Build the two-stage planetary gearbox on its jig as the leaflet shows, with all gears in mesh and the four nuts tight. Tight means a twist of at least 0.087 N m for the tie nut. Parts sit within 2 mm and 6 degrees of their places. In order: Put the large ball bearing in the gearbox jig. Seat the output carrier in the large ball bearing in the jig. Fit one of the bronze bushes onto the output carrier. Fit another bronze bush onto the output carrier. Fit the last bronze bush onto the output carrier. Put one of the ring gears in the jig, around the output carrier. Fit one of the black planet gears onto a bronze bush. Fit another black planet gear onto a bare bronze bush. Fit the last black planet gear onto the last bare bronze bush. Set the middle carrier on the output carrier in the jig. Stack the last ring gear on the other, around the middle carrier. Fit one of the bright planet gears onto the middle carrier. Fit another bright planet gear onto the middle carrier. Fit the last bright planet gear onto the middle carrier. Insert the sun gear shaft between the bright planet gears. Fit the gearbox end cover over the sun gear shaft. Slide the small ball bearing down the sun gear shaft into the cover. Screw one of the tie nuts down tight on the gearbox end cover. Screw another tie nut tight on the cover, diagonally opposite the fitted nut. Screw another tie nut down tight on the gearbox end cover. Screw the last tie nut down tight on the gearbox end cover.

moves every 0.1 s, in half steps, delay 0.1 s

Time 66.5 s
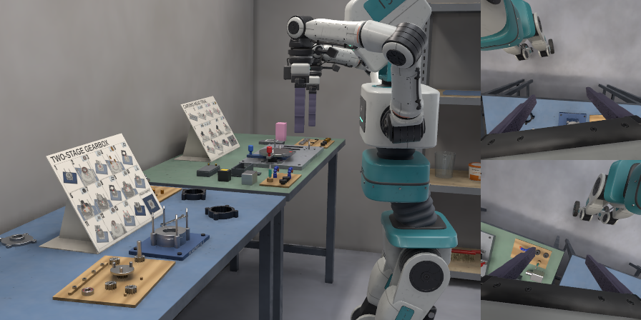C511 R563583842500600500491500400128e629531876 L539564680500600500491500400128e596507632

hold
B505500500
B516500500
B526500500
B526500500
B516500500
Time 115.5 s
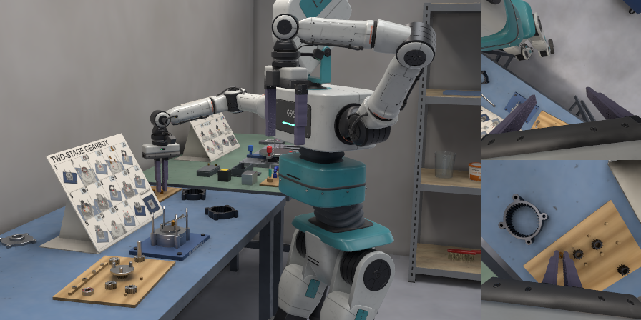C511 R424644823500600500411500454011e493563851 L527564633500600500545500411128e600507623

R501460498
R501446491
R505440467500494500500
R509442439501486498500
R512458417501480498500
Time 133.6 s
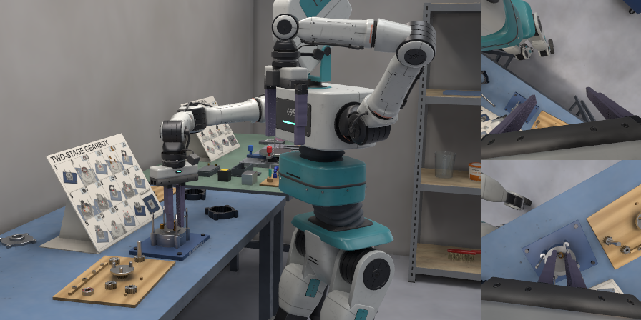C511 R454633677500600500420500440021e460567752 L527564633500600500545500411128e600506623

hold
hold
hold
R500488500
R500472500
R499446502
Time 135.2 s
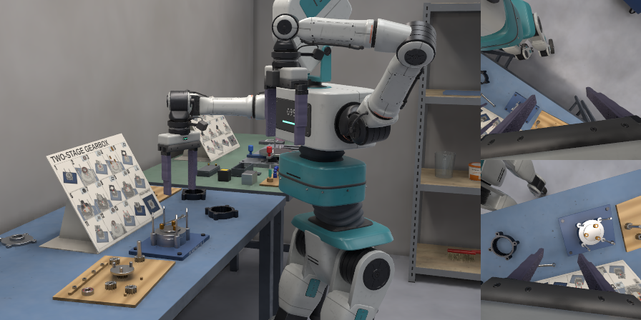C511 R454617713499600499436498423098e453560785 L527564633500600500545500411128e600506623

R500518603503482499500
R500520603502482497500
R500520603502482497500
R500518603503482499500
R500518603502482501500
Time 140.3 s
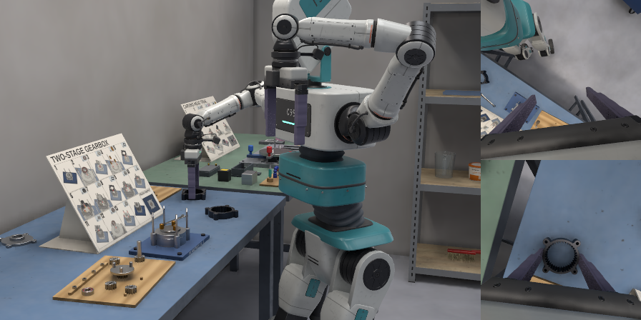C511 R455647818500600500495500400087e514557859 L527564633500600500545500411128e600506623

R499454497
R499436490
R499432461500502500500e489508498
R498440430500506500500e459514490
R498460408500508500500e434514481
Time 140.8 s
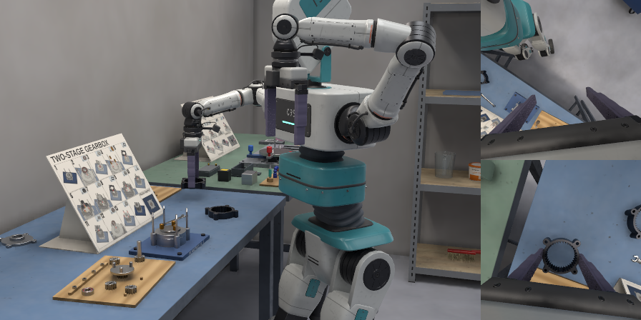C511 R454633812499600500493500400087e511558858 L527564633500600500545500411128e600507623

R498476398498508499500e419512473
R498484394498506499500
R496484392500506500500
R498484394500508500500
R498484394497508501500
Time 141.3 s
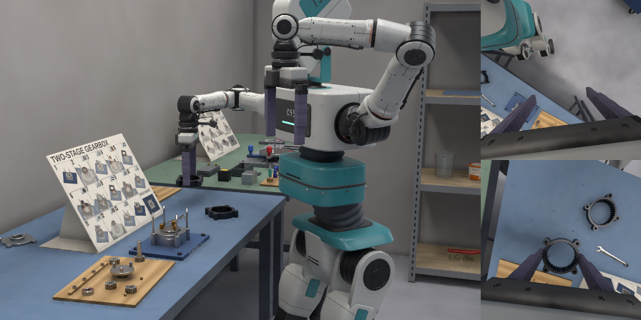C511 R453627787500600501487501401087e492561850 L527564633500600500545500411128e600506623

R498482394497508501500
R498482394498506499500
R498484394500506500500
R498484394499508502500e433496408
R498482394499508502500
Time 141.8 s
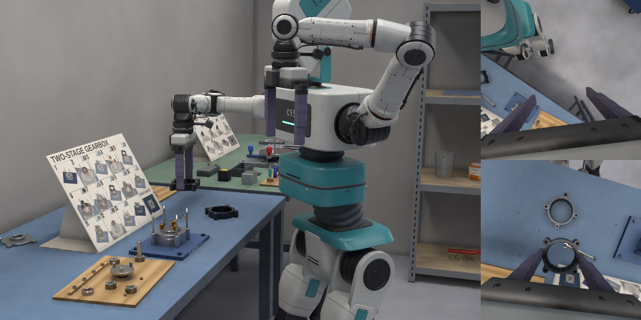C511 R452623754500600501479501402087e465564824 L527564633500600500545500411128e600506623

R497482395497508501500
R498482394497506501500
R498482394497506501500
R498482394499508502500
R497484395499508502500
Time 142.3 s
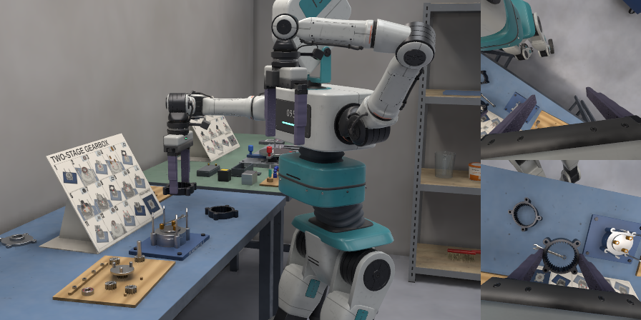C511 R451619725500600500472500404087e454562796 L527564633500600500545500411128e600506623

R497484395497508501500
R497482395497508501500
R497482395499506502500
R497484395499506502500
R495490401499506502500
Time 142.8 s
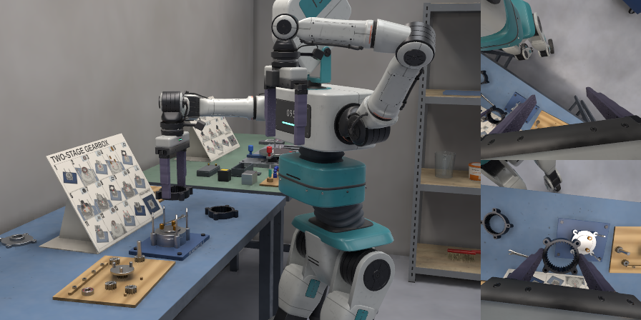C511 R450615699500600501465501406087e454560772 L527564633500600500545500411128e600506623

R495498416497506501500
R496512452497504501500
R497522483
R497516501
hold
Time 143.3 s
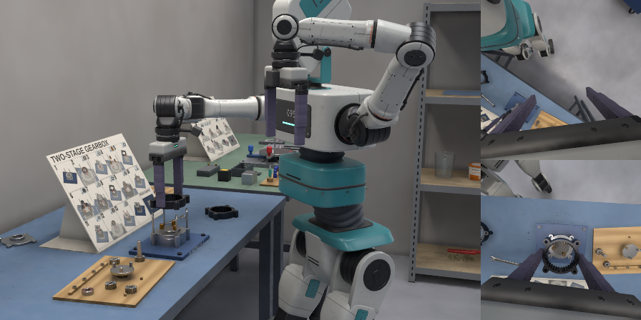C511 R450618681500600500461500408087e458560755 L527564633500600500545500411128e600507623

hold
hold
R499502502
R499506502
R500506500
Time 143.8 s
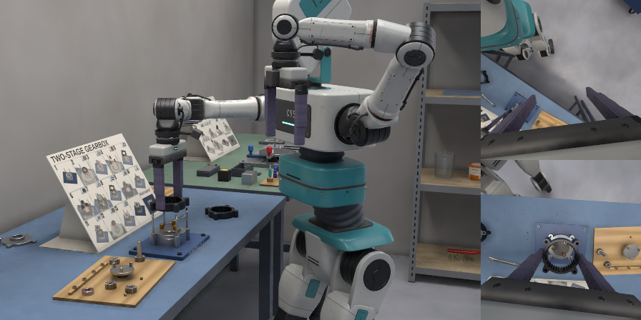C511 R449619681500600500461500408087e458560755 L527564633500600500545500411128e600507623

R500504500
R500506500
R500506500
hold
hold
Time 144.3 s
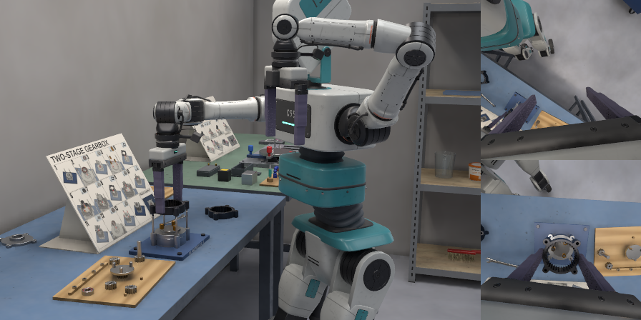C511 R449621681500600500461500408087e458561755 L527564633500600500545500411128e600507623

hold
R500508500
R500520500
R500532500
R500540500
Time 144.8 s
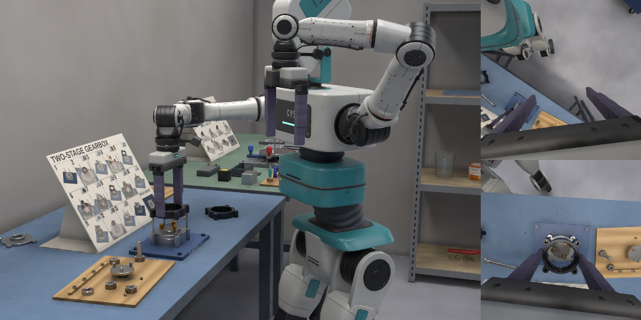C511 R449625681500600500461500408087e458564756 L527564633500600500545500411128e600507623

R500544500
R500540500499500502500
R500526500
R500516500500500500511
R500506500
